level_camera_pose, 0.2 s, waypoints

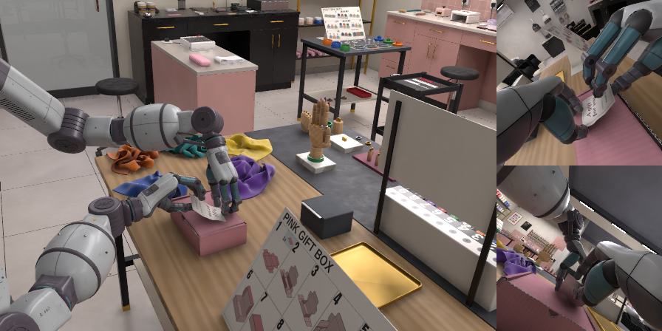R -135 664 1126, 71 57 42, 46 -82 33, 17, tips 21 40 153, 30 77 155, 6 77 154. L -57 706 1173, 2 100 -4, -54 5 84, 32, tips 22 -32 153, 30 -84 154, 6 -84 154. Base. Camera 794, 1 44 90, 100 -3 0
R466666532571557542546418533017t500500500i500500500m500500500 L486677543502600496446505584032t500500500i500500500m500500500 B500500500

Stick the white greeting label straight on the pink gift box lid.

R467666532571557542546418533018t501498501i500500499 L486678544503600495446505584033t496502500
